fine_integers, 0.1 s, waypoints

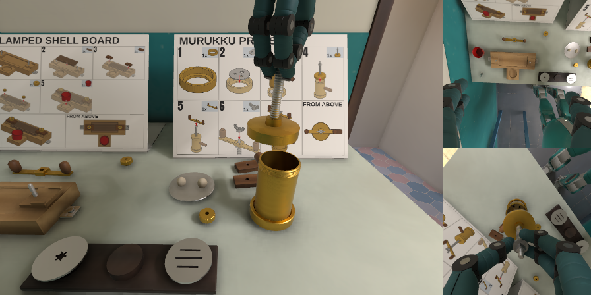R 461 -65 235, 0 1 -100, -79 61 0, 5, tips 0 -11 145, 12 11 145, -12 12 146. L 456 375 430, 0 0 -100, 0 -100 0, 126, tips 0 75 145, 12 -74 147, -12 -74 147. Base. Head 1 29. Camera 199 2 266, 88 2 -48, 2 -100 0
46136,-6533,23457,-13846,28165,77,520,0,-1098,14450,1151,1091,14536,-1152,1173,14599,45556,37454,42990,-31371,-8,2,12610,0,7514,14544,1151,-7407,14654,-1151,-7407,14654,0,0,0,219,5020

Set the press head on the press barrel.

45836,-7399,21982,-13740,28234,26,0,0,-586,14203,1151,692,14381,-1152,729,14440,45524,37493,42976,-31372,-7,-1,12610,0,7514,14544,1152,-7407,14654,-1151,-7407,14654,-83,9,-2,225,5020
